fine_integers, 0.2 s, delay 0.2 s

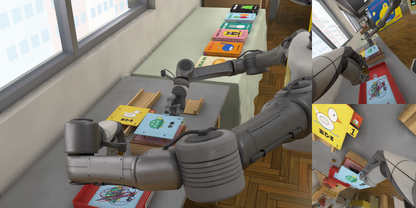R 562 -136 91, 2 100 3, -3 3 -100, 0, tips 18 44 132, 18 57 132, 7 49 68, -11 47 60. L 554 315 213, 0 -31 -95, -17 94 -30, 16, tips 16 -33 134, 26 -65 135, 7 -65 134, -11 -47 60. Base. Camera 139 1069 816, 32 -82 -47, -94 -34 -5
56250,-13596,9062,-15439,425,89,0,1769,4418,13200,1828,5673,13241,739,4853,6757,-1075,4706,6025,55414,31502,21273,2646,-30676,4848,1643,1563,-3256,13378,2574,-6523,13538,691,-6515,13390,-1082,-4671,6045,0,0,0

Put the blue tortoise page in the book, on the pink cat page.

56246,-13656,7758,-15436,459,59,0,2069,7519,11500,2340,2992,11673,733,4801,6835,-1073,4637,6057,55410,31508,21285,2646,-30677,4847,106,963,-4657,12971,2383,-5802,13304,660,-5918,13140,-1081,-4619,6036,-2,3,2
